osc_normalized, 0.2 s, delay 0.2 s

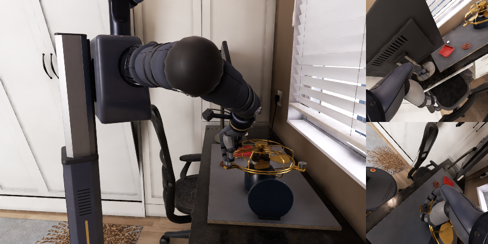R 331 -286 144, 0 0 -100, 28 96 0, 16, tips 14 26 124, 15 67 125, 7 45 63, -10 43 56, -22 42 50. L 409 321 326, 0 0 -100, -87 49 0, 56, tips 15 -11 125, 24 -82 125, 6 -82 125, -10 -40 66, -22 -39 59. Base. Camera -118 -932 454, 41 88 -23, 91 -42 -2

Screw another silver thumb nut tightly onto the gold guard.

[-0.004, 0.002, -0.001, 0.005, 0.002, 0.606, 0.63, 0.000, 0.000, 0.000, 0.000, 0.014, 0.000, 0.000, -0.009, 0.029, 0.001, -0.004, 0.022, -0.001, 0.002, 0.002, 0.000, 0.000, 0.000, 0.000, 0.000, 0.000, -0.17, 0.000, 0.000, 0.000, 0.000, 0.000, 0.000, 0.000, 0.000, 0.000, 0.000, 0.000, 0.000, 0.000, 0.000, 0.000, 0.000, 0.000, 0.000]
